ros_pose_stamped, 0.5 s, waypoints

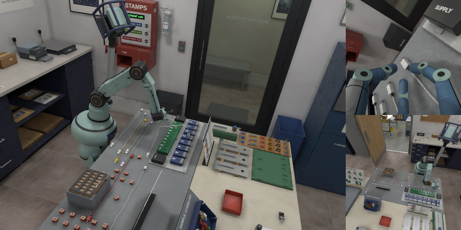R 371 259 921, -10 86 -51, 6 -50 -86, 26, tips 0 -21 147, 18 10 147, -18 11 146. Base. Camera 885 -1425 2023, -21 82 -53, 95 30 8
pose: {position: {x: 0.3711, y: 0.2588, z: 0.9209}, orientation: {x: -0.866, y: -0.050, z: 0.030, w: 0.497}}
gripper: {position: 0.0260}
thumb: {thumb_x: 0.0000, thumb_y: -0.0209, thumb_z: 0.1469}
index: {index_x: 0.0184, index_y: 0.0102, index_z: 0.1468}
middle: {middle_x: -0.0183, middle_y: 0.0106, middle_z: 0.1463}
base: {forward: 0.0000, left: 0.0000, turn_left: 0.000}

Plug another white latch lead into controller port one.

pose: {position: {x: 0.3653, y: 0.2903, z: 0.9033}, orientation: {x: -0.866, y: -0.047, z: 0.028, w: 0.497}}
gripper: {position: 0.0156}
thumb: {thumb_x: 0.0000, thumb_y: -0.0149, thumb_z: 0.1469}
index: {index_x: 0.0134, index_y: 0.0082, index_z: 0.1468}
middle: {middle_x: -0.0118, middle_y: 0.0066, middle_z: 0.1473}
base: {forward: -0.0002, left: 0.0002, turn_left: 0.000}
